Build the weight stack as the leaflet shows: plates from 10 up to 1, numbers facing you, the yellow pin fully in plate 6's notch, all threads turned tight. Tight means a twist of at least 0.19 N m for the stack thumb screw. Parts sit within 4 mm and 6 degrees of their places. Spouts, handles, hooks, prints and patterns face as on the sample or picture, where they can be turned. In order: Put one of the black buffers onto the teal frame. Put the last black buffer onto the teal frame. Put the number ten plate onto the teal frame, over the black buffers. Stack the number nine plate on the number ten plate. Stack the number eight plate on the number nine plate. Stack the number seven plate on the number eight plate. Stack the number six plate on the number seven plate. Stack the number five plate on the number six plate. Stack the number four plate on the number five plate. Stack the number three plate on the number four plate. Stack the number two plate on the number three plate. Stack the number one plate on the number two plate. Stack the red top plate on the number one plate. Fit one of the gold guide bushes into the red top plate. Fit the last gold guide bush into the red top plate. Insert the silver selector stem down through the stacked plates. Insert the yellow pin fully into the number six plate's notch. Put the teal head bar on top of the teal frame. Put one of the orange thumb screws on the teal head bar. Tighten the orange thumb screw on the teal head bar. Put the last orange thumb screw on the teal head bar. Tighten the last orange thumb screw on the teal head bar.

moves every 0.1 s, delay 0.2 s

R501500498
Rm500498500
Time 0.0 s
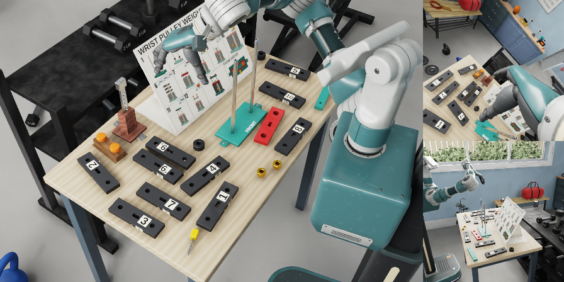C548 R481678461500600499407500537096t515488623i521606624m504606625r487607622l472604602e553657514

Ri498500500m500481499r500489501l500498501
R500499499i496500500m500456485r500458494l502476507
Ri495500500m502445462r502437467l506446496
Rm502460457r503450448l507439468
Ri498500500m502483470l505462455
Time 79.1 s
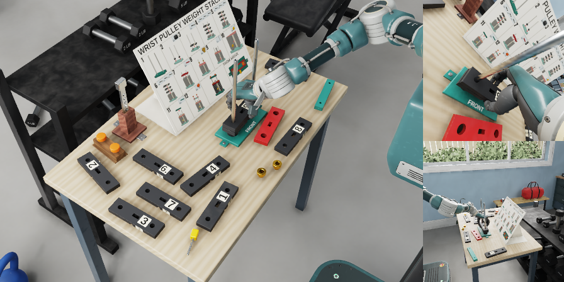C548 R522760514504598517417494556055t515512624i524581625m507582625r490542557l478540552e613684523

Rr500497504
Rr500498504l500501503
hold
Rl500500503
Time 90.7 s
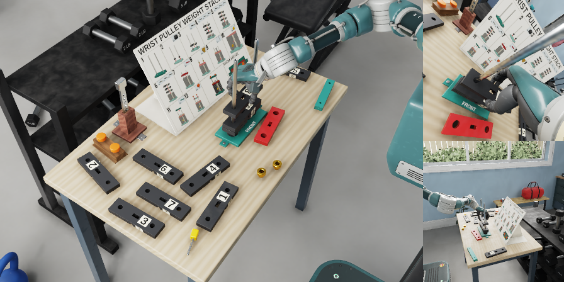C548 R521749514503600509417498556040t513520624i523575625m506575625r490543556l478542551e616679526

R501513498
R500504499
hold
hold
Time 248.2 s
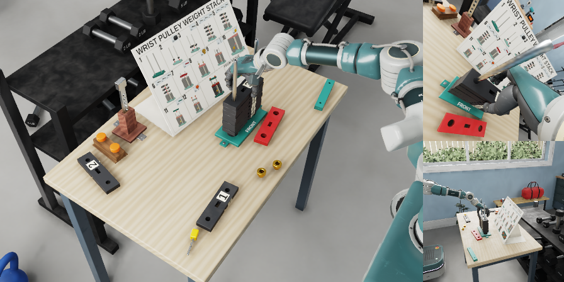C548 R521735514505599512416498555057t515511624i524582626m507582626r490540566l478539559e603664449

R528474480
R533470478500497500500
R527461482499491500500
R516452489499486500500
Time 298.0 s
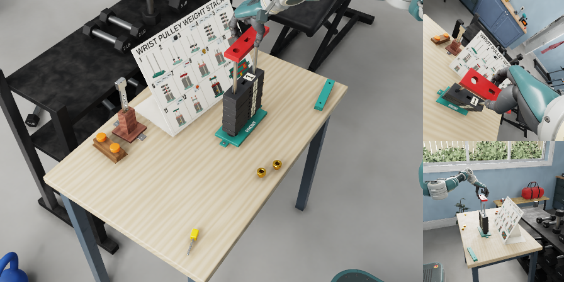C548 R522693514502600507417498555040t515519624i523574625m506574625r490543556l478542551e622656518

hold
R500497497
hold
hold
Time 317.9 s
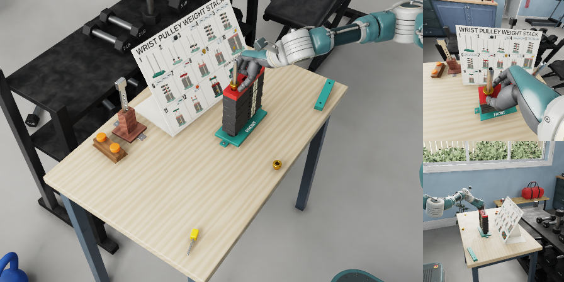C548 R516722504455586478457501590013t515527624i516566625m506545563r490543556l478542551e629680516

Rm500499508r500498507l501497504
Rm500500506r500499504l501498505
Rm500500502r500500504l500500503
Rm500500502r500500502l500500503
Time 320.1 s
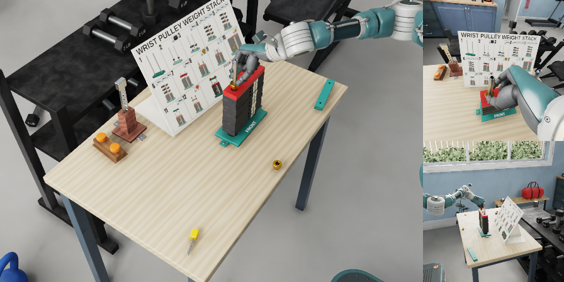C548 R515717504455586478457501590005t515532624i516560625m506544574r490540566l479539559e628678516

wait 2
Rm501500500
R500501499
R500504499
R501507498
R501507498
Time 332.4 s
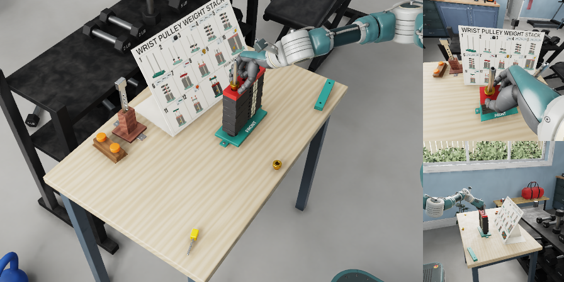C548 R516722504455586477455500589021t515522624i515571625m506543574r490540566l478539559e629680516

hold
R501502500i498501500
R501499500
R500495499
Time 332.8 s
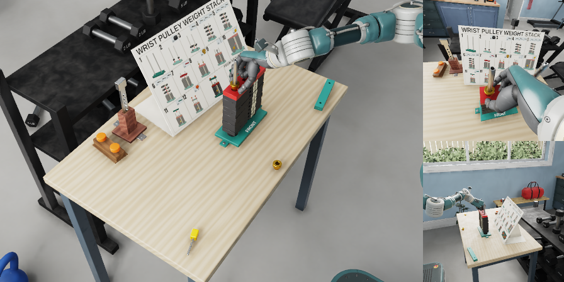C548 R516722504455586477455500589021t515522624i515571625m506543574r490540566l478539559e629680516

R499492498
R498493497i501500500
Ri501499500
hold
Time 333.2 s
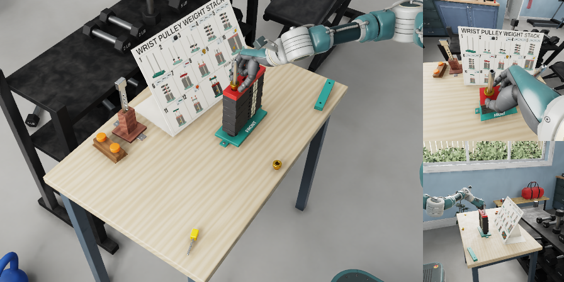C548 R516720504456587477455501589021t515522624i514572625m506543574r490540566l478539559e629679516

R501499499
Rt500502500i500497500
Rt500504500i500495500
Rt500504500i500494500
Rt500504500i500494500
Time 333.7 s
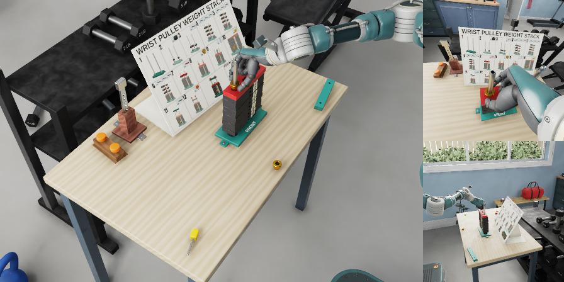C548 R516720504456587477455501589018t515524624i515569626m506543574r490540566l478539559e629679516

Rt499504500i500494500
Rt500504500i500496500
Rt500503499i500495498
Rt501509497i502489496m500500497r500501498l501500498
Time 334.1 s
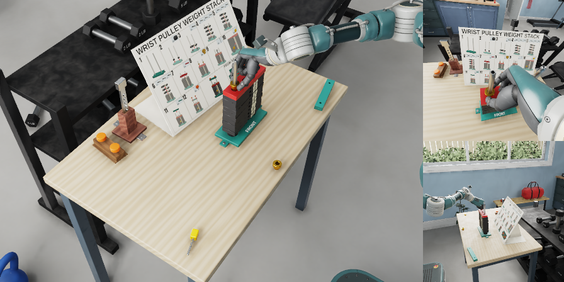C548 R516720504456587477455501589012t515527625i515565626m506543574r490540566l478539559e629679516

Rt502516495i503483494r500500497
Rm500500497r500500497l501501497
Rm500500497r500500497
Rt501510498i502489497m500500497r500500497l500500498
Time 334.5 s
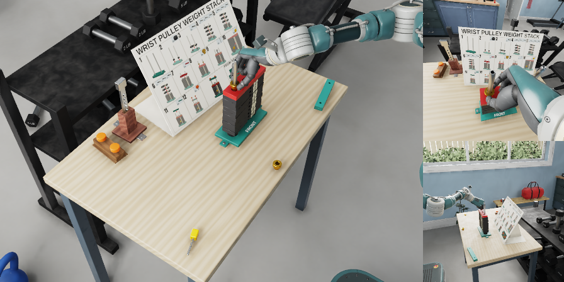C548 R516720504456587477455501589010t515528624i515563625m507544571r490540563l479539557e629679516

Rt501505499i501493498m500500497r500500497l500500498
Rm500500497r500500497l500500498
Rt501507499i501491498m500500497r500500497l500501498
Rt501510498i501488497m500500497l500501498
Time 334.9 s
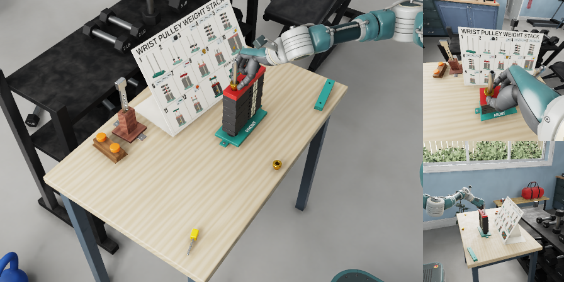C548 R516720504456587477455501589011t515528624i515563625m507544568r490540560l479540554e629679516

Rt501512497i502487496m500500497r499501498l500501498
R499499497t502513496i503485495
Rt502515496i503484495m500501498l500501499
R499500496r500501499
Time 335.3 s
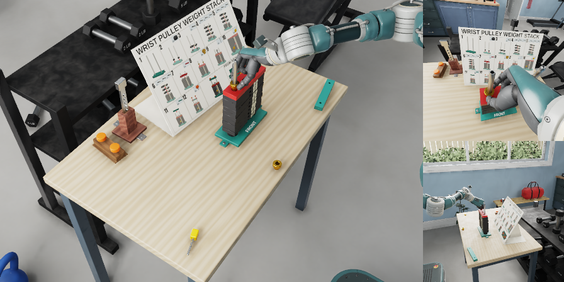C548 R516720504456587477455501589010t515529624i515563625m507544564r490541557l478541552e629679516

R499501496
Rt503514496i502483494r500502499
R499501497
R498501497
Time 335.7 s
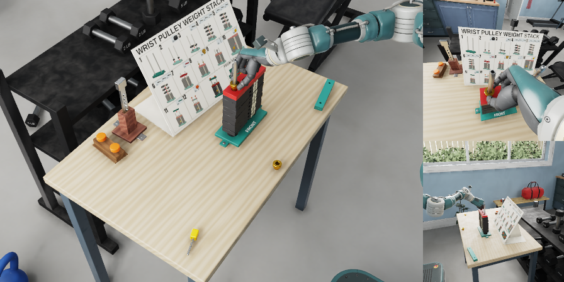C548 R516720504456587477455501589010t514529624i515563625m507545563r490542556l478542551e629679516

R499502497
hold
R500502497
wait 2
R500502498
hold
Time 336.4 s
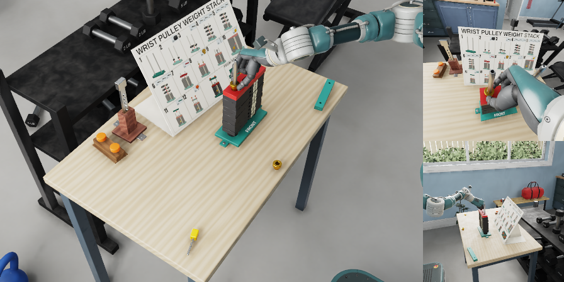C548 R516721504455586477455501589010t515529624i515563625m507545563r490543556l478542551e629679516

R500503498
hold
R500503498
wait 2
R501502498t503515496i503485495
R502502499
hold
R502502499
hold
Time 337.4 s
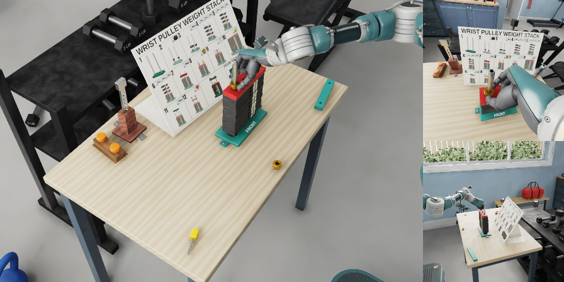C548 R516721504455586477455501589010t516528624i516562625m507545563r490543556l478542551e629679516

hold
R500501498t501511497i501489497
R499500498t500504499i500496499
Rt500499500i500501500
Rt500499500
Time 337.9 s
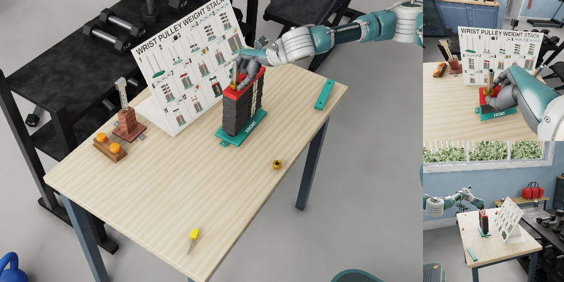C548 R516721504455586477455501589011t516528624i516563625m507545563r490543556l478542551e629679516

R499496498t501498500i501502500
R499491498i500502500e499493502
R499487498t500496500i500504500
R500488499t500497500
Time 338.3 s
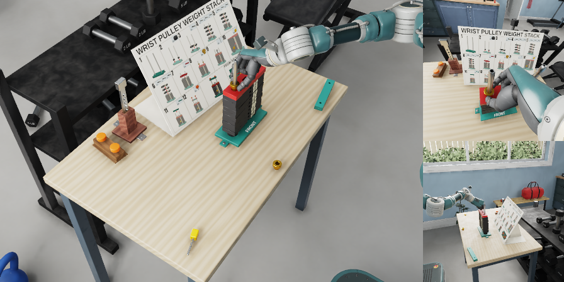C548 R516720504456587477455501589014t516526624i516565625m507545563r490543556l478542551e629678516

R501492499t499498500i499503500m500499505r500500503l500500502
Ri499502500m500499506r500499504l500498505
Rm500500506r500498507l500499503
R500500498m499500506r500499504l501498505
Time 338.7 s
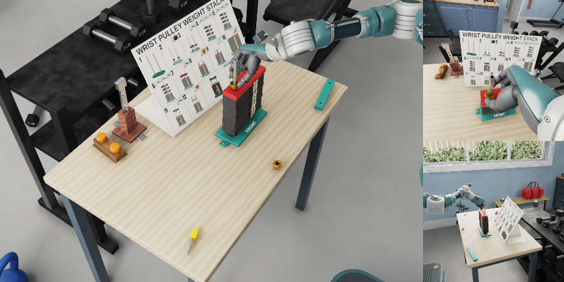C548 R516716504456587477455501589019t516523624i516569625m507544566r490543558l478542552e629677517

Ri500501500m499500505r500500503
Rm500500502r500500502
Rt499500500m500500502r500500502l500500502
R500500498
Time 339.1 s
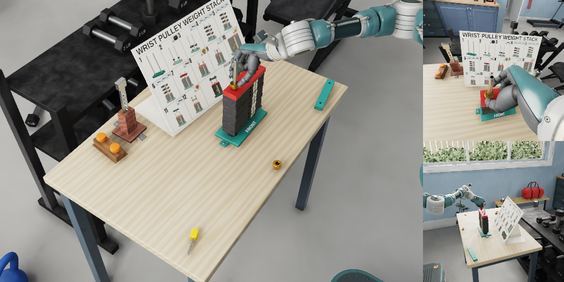C548 R516717504456587477455501589020t516523624i515571625m506544573r490541564l479539558e629677517

Rr500499501
Rr500499501
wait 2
Rt500505500i499495500
Rt500510500
Rt500504500i500495500
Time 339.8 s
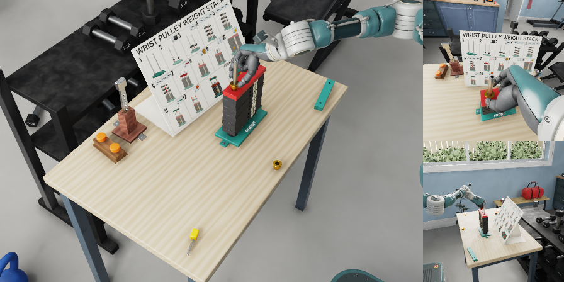C548 R515717503456587477455501589018t515524624i515570626m506543574r490540566l478539559e628677517

Rt500503500i500494500
Rt500499500i500498500
Rt501505499i501494498m500500499l501500499
Rt500501500i500497500m500500501l501500500
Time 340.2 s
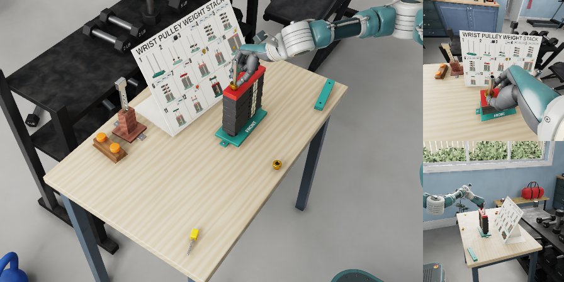C548 R515717503456587477455501589010t515529624i515564626m506544574r490540566l478539559e628677517

Ri500498500m500500501
Rt500505499i501493499m500500499r500500499l500500499
Rt500499500i500499500m500500499r500500501l500499500
Rt501505499i501494499m500500499r500500499l500500499
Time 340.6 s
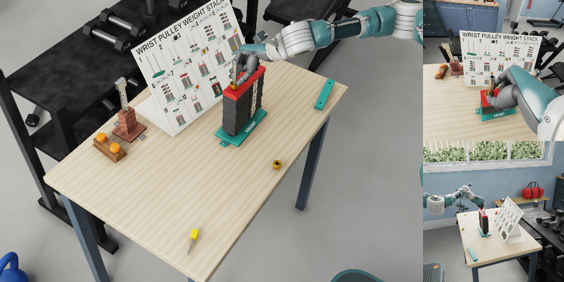C548 R515717504456587477455501589003t515533623i516558625m506544574r490540565l479539559e628677517

Rt500499501i500503501m500500501r500500501l500500501
hold
Ri499504500
R500501499i499502500
R500504499
R501507498
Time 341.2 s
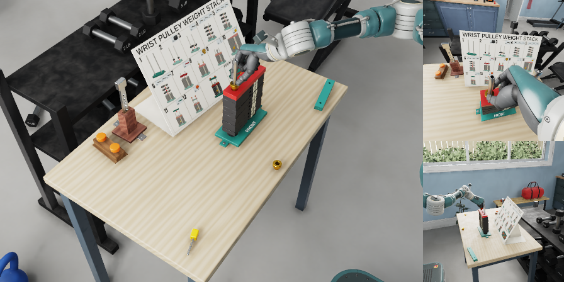C548 R515717504456587477455501589005t515532624i515561625m506544574r490540566l479539560e628677517

R501508498
R501508499
R500511499t499500500i500499500
R500512498
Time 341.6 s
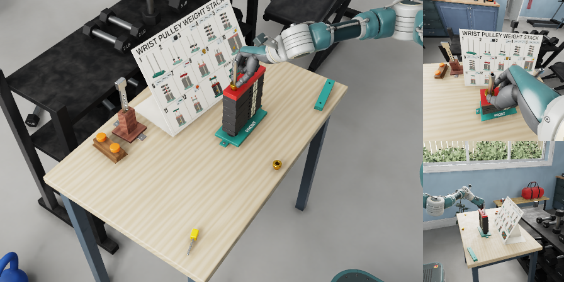C548 R516719504455586477455500589005t516532624i515562626m506544574r490540566l479539560e629678516

R500514498
R500514498t497500500
Rt495501500
Ri501495499
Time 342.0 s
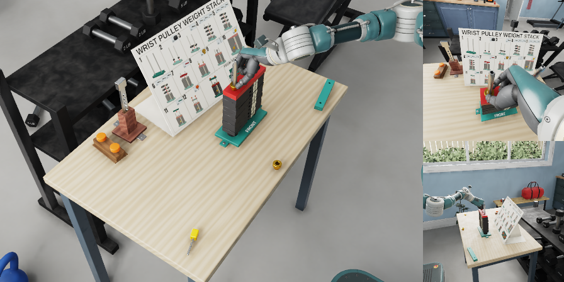C548 R516720504455586477455500589008t519531625i515564626m506544574r490540566l479539560e629679516

Rt498506499i501496499
Rt498507499i501495499
R499503497t497501499i500501499
R499500497t497497498i500505498
R499499498i500505498
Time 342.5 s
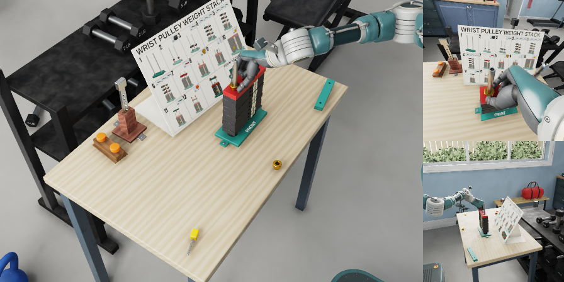C548 R516722504455586477455501589011t515528625i515564626m506544574r490540566l479539560e629680516

R500498498t498496499i500505499
R501495498t500496500i500503501
R501492498i500501501
R500490499t502499501
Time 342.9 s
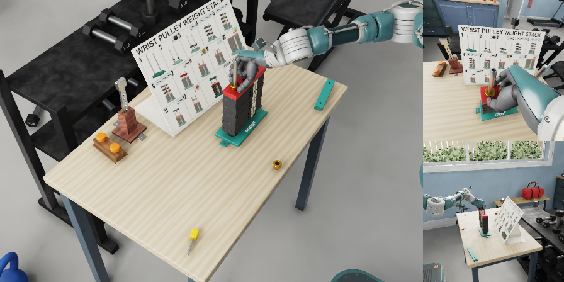C548 R515722503456587477455501589018t512524623i515570624m506544574r490540566l479539560e629679516

R500490499
R500492499
Rt501501500
hold
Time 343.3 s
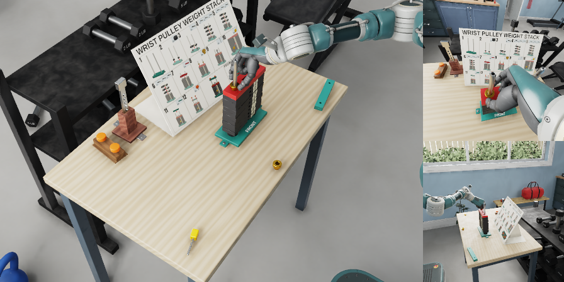C548 R515718503456587477455501589019t514523624i515570625m506543574r490540566l479539560e628678516

hold
R501499498t500505500i499496500
Rt500510500i500490500
Rt500503500i500498500
Rt501509498i501492498m500500498r500500498l500500498
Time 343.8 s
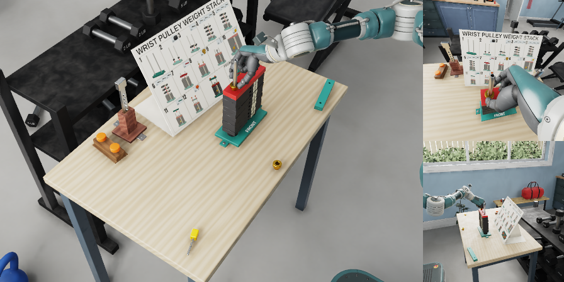C548 R516718503456587477455501589015t515526624i515568625m506543574r490540566l479539560e629678516

Rt500502500i500497500m499500500r500500499l501500500
Rm500500501r500500501
Rt500500501i500499501m500500501r500500501l500500501
Rt500504499i500496499
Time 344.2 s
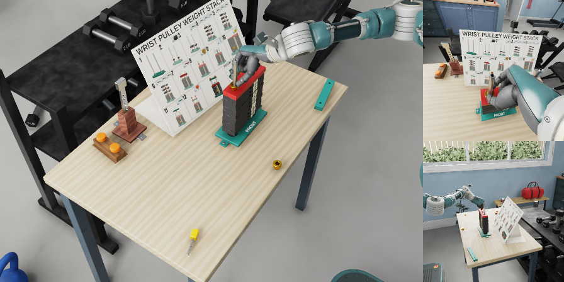C548 R516718503456587477455501589004t515533624i516561625m506543574r490540565l479539559e629678516

Rt500501500i500499500
Rt500504499i500495499m500500499r500500499l500500499
Rt501509497i502491497m500500497r500500497l501500497
Rt501506498i501493498
Rt500503499i500497499m500500497r500500497l501500497
Rm500500497r500500497
R500500498m500500497l500501498
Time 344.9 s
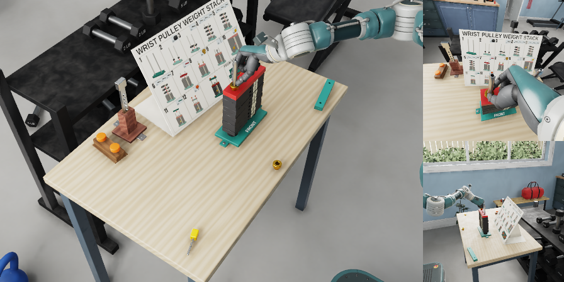C548 R516718503456587477455501589000t515536623i516558625m506544571r490540563l479539557e629678516

Rm500500497r500501498
R500501499l500501499
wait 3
R499501498
hold
R499503498t501504499
R499505498i501496499m500500499r500501499l500500499
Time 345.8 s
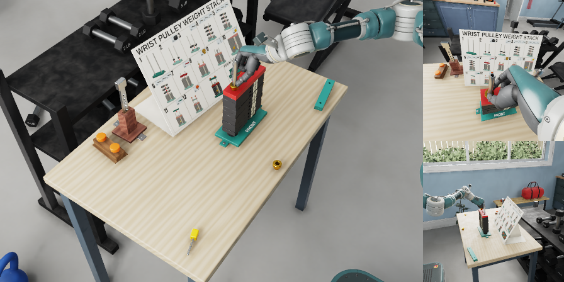C548 R515718503456587477455501589001t515535623i516558625m506544568r490541560l479540554e628678516

R499506499t502506499i501495499m500500498r500501498e499500500
R500508498t502507498i501494498m500500497l500501498
R500511498t501506499i501495499m500501498r499501498
R500513498t500506499i500496499
